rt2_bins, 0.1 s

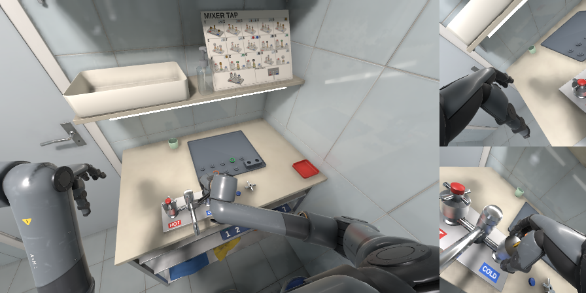R 483 -69 90, 2 1 -100, 99 16 2, 58, tips 17 9 124, 27 83 125, 6 83 125, -13 40 66. L 468 267 272, 0 0 -100, -100 0 0, 96, tips 17 13 122, 29 -106 123, 6 -107 125, -18 -107 121. Base. Camera 130 -22 681, 71 -19 -68, -26 -96 0

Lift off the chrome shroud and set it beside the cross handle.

0 128 128 128 128 128 128 120 128 130 128 128 126 128 128 126 128 128 128 128 128 128 128 128 128 128 0 128 128 128 128 128 128 128 128 128 128 128 128 128 128 128
